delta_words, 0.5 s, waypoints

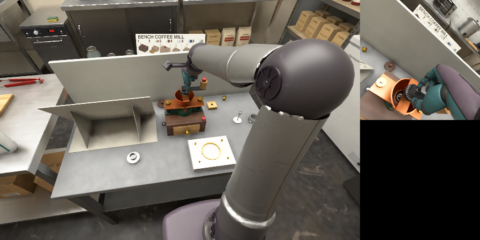R 30 483 594, 0 100 0, -17 0 98, 13, tips 15 26 125, 15 64 126, 7 44 74, -10 40 66, -21 39 59. Base. Head -9 50. Camera 1483, 0 77 64, 100 0 0

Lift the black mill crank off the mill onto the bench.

R right 0 close 13t505541481i508460478m500500495r500500495l501501496 B500500500
